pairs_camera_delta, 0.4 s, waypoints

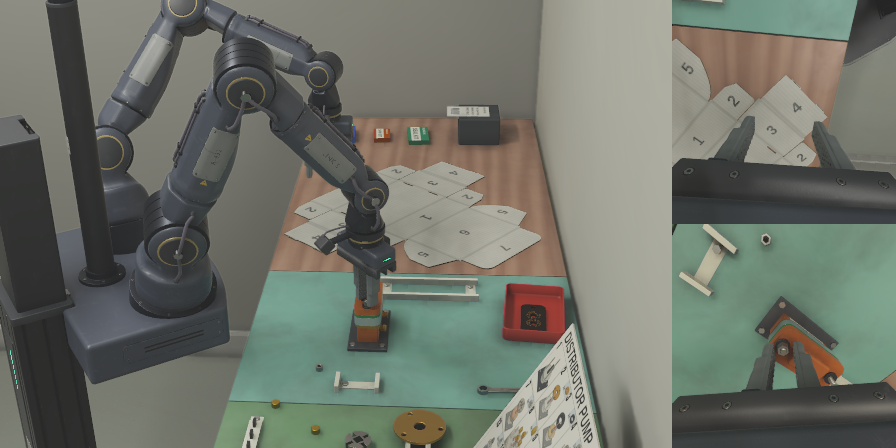R 57 131 1845, 4 85 52, -62 -39 68, 21. L -19 -112 2161, 3 89 45, -99 -2 10, 65. Base. Camera 1911, -3 -89 -45

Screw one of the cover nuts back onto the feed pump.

R: position x=+0 y=+0 z=-1 rotation rx=-1.4 ry=-32.7 rz=-20.0 grip=+5 | L: position x=+0 y=+0 z=+0 rotation rx=+0.0 ry=+0.0 rz=+0.0 | base forward=+0 left=+0 turn_left=+0.0
